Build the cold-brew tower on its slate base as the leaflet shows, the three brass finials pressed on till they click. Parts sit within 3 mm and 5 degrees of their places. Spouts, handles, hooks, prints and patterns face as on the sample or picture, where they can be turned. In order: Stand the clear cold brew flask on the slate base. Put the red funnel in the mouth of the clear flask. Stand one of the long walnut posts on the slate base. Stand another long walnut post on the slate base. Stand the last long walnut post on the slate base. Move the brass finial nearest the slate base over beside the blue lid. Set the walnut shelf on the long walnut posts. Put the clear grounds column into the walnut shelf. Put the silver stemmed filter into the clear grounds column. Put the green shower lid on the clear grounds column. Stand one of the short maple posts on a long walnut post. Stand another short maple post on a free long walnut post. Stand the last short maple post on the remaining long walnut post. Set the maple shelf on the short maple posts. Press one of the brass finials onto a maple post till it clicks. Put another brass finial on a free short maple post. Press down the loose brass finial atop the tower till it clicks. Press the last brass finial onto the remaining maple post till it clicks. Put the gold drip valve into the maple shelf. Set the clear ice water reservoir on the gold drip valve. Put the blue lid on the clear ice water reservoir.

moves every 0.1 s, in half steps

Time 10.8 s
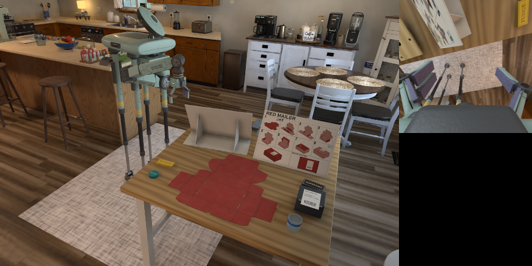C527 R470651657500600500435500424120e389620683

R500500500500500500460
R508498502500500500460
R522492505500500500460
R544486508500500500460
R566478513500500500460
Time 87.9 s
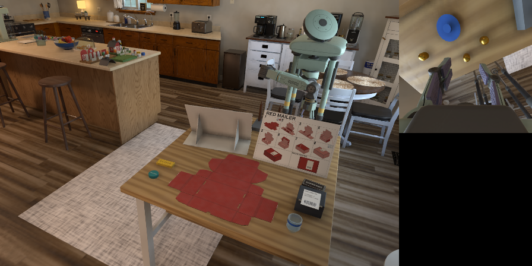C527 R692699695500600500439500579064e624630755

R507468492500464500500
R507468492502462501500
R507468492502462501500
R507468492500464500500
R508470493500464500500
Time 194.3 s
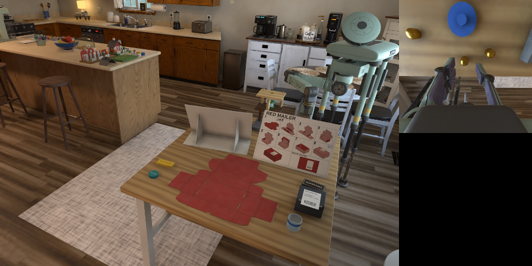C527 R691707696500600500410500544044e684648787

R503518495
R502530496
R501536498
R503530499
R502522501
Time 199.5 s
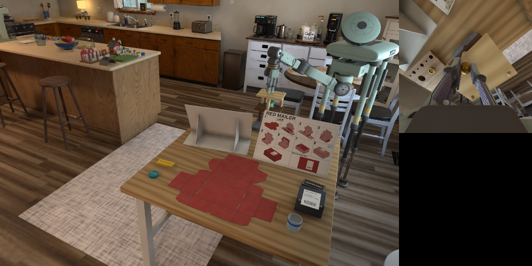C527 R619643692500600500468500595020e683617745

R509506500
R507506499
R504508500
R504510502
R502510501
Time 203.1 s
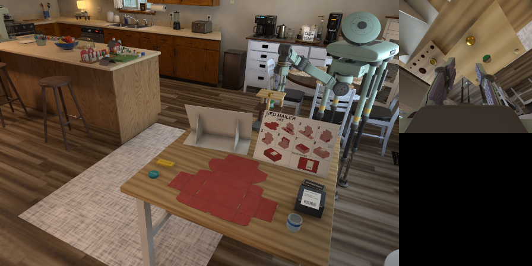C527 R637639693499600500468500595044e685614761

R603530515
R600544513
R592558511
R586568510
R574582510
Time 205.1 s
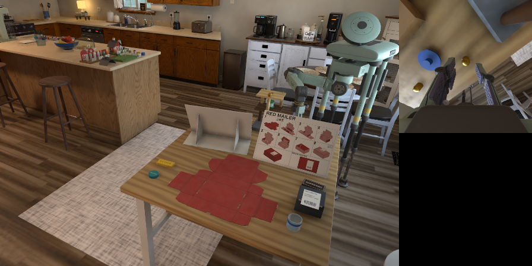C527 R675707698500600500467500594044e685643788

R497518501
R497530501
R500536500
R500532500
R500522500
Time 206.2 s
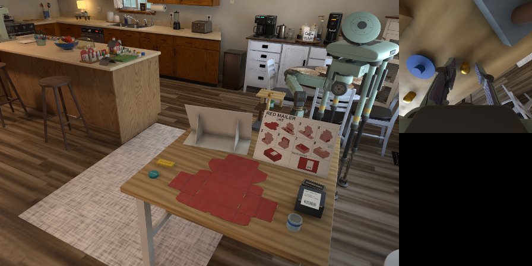C527 R675716698500600500467500594040e684647788

hold
hold
hold
hold
hold
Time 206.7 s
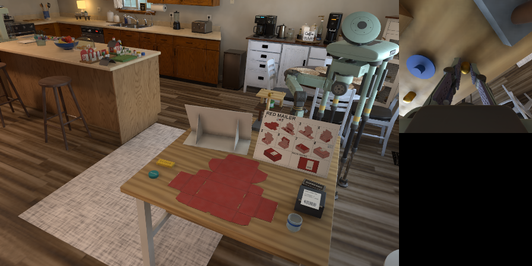C527 R675716698500600500467500594020e684647788

hold
hold
hold
hold
R500484500
R500464500
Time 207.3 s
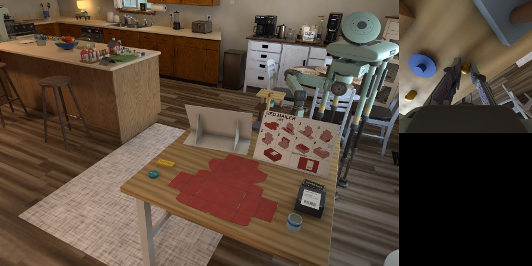C527 R675713698500600500467500594019e684647788

R500438500500502500500
R500416500500504500500
R500402500500506500500
R500392500500506500500
R499390502501506498500
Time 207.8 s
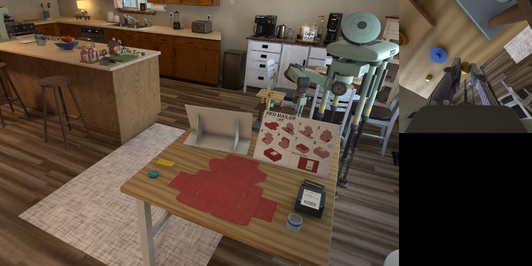C527 R675688698499600500471500596019e686635788

R496392503501506498500
R491390504500508500500
R483396507500508500500
R472396510500508500500
R462404516500508500500
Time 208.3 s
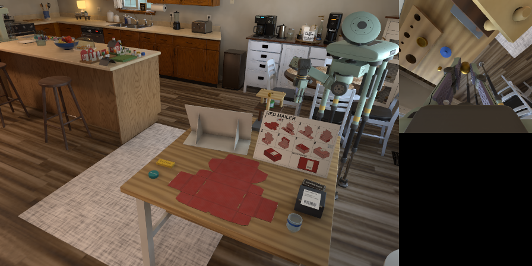C527 R670659700500600499478501598019e690622786

R445414522502510501500
R430424528502510501500
R418442531500508500500e504476484
R409456535500508500500
R404466539502508501500
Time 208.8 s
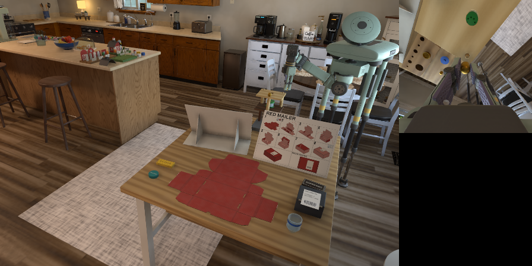C527 R649641709501600499486501599019e691615782

R400476542501508503500
R397486540501506503500
R396494542501506503500
R399500539503506504500
R410508536503504504500
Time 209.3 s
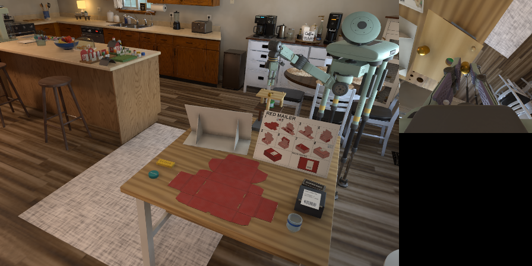C527 R622638720501600499492501600019e687615772

R433518527
R459526517501502503500
R477522508
R492514502
hold
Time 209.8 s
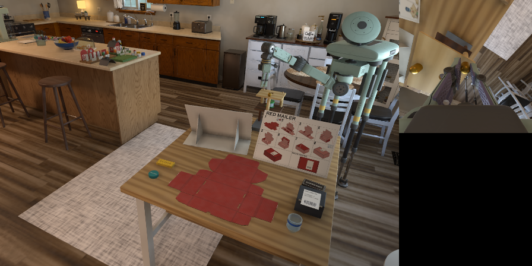C527 R615643723500600500493500600019e685617768

hold
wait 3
R502502501
R506504501
R509504500
R509504500
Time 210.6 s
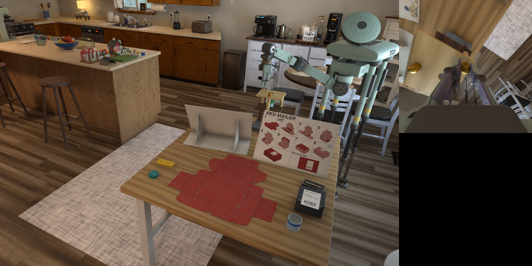C527 R616643723500600500493500600019e685618769

R507506499
R504508500
R502510501
R500510500
R500510500
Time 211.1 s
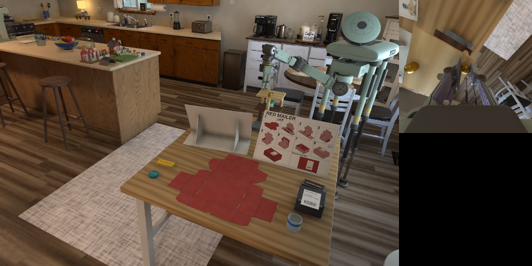C527 R617646723500600500493500600019e685619772

R500510500
R500510500
R500510500
R500510500
R500510500
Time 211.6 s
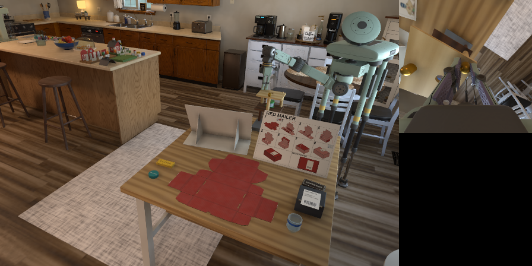C527 R617648723500600500493500600019e685620773

R499516502
R497520501
R497524501
R498528499
R498528499
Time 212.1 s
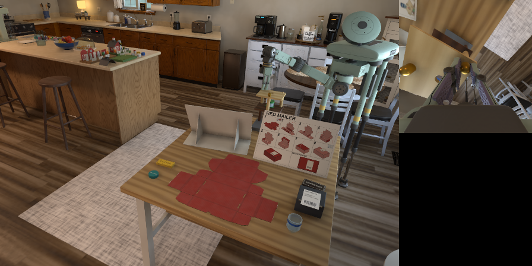C527 R617648723499600500493500600020e685620773

R496502500
R496500500
hold
hold
hold
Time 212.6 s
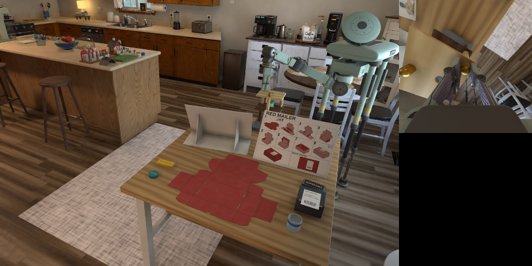C527 R617648723500600500493500600019e685620773

hold
R500500500500500500514
hold
hold
hold
hold
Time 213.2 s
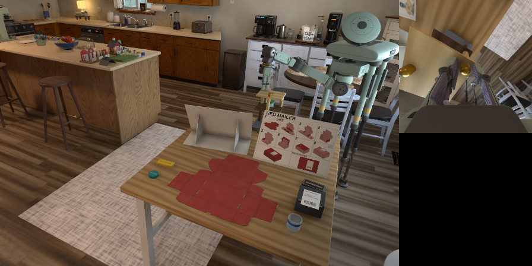C527 R617648723500600500493500600033e685620773

hold
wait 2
R500486500
R500474500
R503468499
R503470499
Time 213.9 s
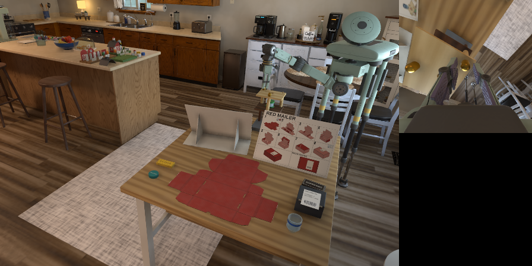C527 R617644723500600500493500600033e685618771

R500480500
hold
hold
R500500500500500500476
hold
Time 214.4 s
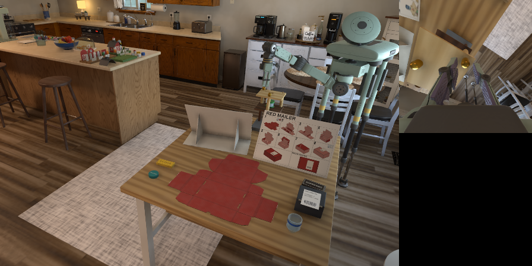C527 R617641723500600500493500600032e686617770

hold
hold
hold
hold
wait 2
R500504500
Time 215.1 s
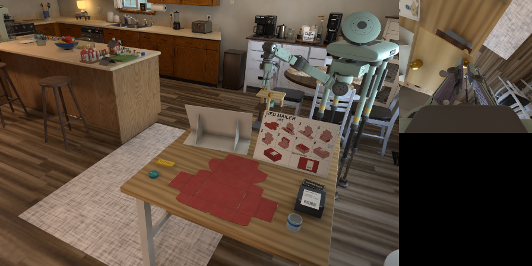C527 R617641723500600500493500600009e686617770

R500508500
R500510500
R500510500
R500510500
R500510500
